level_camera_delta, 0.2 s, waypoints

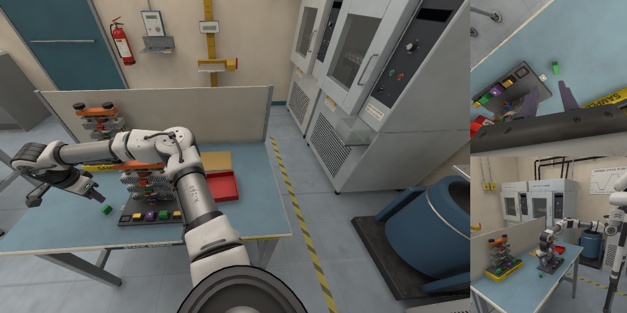R -492 523 340, 3 99 14, -96 -1 28, 39. Base. Camera 645, 0 69 72, 100 0 0

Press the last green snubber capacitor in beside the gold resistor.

R480538506503507501500 B500500500
